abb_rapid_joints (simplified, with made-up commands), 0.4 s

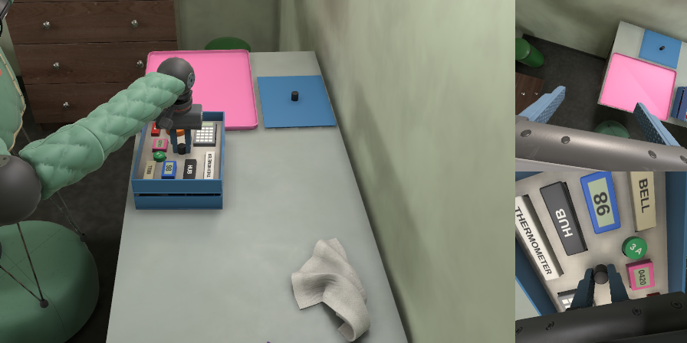R joints 111 62 -108 122 -82 85 157, 640 -299 82, 0 0 -100, -99 14 0, 21. L joints 137 69 -91 117 105 -103 50, 584 385 478, 43 0 -90, 0 -100 0, 110. Torso joints 546. Base. Camera 659 -1447 966, 12 75 -65, 99 -14 2
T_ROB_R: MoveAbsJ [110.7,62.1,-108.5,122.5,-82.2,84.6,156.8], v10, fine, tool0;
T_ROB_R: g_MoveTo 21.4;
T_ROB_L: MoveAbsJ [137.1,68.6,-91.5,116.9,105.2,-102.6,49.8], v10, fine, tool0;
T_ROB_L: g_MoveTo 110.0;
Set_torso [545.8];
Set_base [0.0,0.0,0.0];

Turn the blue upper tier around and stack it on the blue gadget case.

T_ROB_R: MoveAbsJ [110.0,62.1,-108.6,122.5,-82.8,84.2,157.3], v30, fine, tool0;
T_ROB_R: g_MoveTo 0.0;
